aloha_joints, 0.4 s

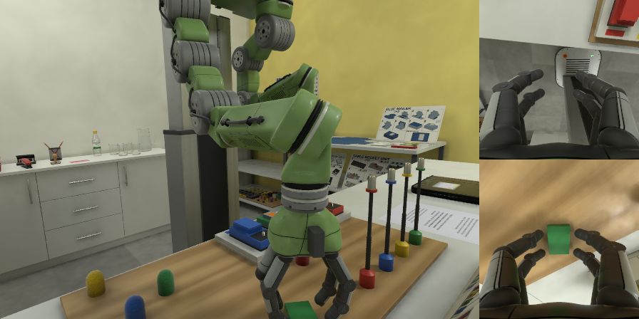R joints 20 23 8 61 143 113 73, 543 -367 786, 0 0 -100, 64 76 0, 47, tips 18 -31 147, 18 32 146, -18 32 146, -18 -32 146. L joints -8 -66 52 124 55 -141 150, 222 179 916, 0 0 -100, -4 -100 0, 49, tips 18 33 147, 18 -32 147, -18 -32 147, -18 32 147. Torso joints 754. Base. Camera 727 -676 1057, -68 71 -17, 72 69 -3
[-0.132, -1.148, 0.906, 2.157, 0.955, -2.465, 2.623, 0.39, 0.018, 0.033, 0.147, 0.018, -0.032, 0.147, -0.018, -0.032, 0.147, -0.018, 0.032, 0.147, 0.349, 0.408, 0.143, 1.061, 2.493, 1.968, 1.277, 0.38, 0.018, -0.031, 0.147, 0.018, 0.032, 0.146, -0.018, 0.032, 0.146, -0.018, -0.032, 0.146, 0.754, 0.000, 0.000, 0.000]

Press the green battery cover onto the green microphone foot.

[-0.132, -1.148, 0.905, 2.158, 0.954, -2.465, 2.623, 0.39, 0.018, 0.033, 0.147, 0.018, -0.032, 0.147, -0.018, -0.032, 0.147, -0.018, 0.032, 0.147, 0.349, 0.415, 0.124, 1.045, 2.518, 1.921, 1.302, 0.27, 0.018, -0.023, 0.147, 0.018, 0.025, 0.146, -0.018, 0.025, 0.146, -0.018, -0.025, 0.146, 0.754, 0.000, 0.000, 0.000]
